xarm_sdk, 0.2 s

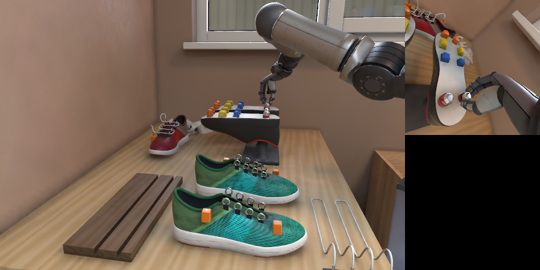R -146 -611 173, 0 0 -100, -16 -99 -1, 15, tips 13 25 105, 20 53 105, 5 52 106, -8 34 55. Base. Camera 855 112 382, -66 -70 -27, -73 68 0
arm.set_servo_cartesian([-146.3, -611.4, 173.2, -179.7, -0.2, -9.3])
arm.set_gripper_position(156)
arm.move_thumb(12.9, 25.2, 104.5)
arm.move_index(19.7, 53.3, 105.3)
arm.move_middle(5.1, 52.0, 105.5)
arm.move_ring(-8.2, 34.0, 55.1)
base.move(0.0, 0.0, 0.0)

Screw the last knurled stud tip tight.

arm.set_servo_cartesian([-145.3, -612.0, 174.0, -180.0, 0.0, -3.8])
arm.set_gripper_position(88)
arm.move_thumb(11.9, 25.2, 104.5)
arm.move_index(19.7, 48.3, 105.3)
arm.move_middle(5.1, 46.0, 105.5)
arm.move_ring(-8.2, 34.0, 54.7)
